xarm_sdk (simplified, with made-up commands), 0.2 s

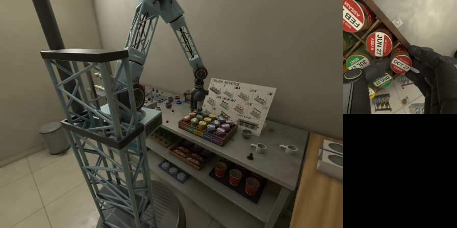R 507 -199 881, 9 5 -100, 85 51 10, 42, tips 0 -31 175, 30 25 177, 0 34 179, -30 24 177. Base. Camera -435 -510 1367, 78 43 -46, 47 -88 -3
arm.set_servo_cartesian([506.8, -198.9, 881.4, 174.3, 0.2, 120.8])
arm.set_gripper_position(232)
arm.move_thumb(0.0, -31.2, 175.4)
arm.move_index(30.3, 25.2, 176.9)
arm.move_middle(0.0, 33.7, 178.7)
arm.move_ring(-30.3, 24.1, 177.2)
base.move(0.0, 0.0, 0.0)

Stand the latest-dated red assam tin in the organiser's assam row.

arm.set_servo_cartesian([506.9, -198.9, 881.2, 174.3, 0.2, 120.8])
arm.set_gripper_position(244)
arm.move_thumb(0.0, -32.5, 175.5)
arm.move_index(30.3, 26.7, 176.9)
arm.move_middle(0.0, 35.0, 178.9)
arm.move_ring(-30.3, 25.6, 177.2)
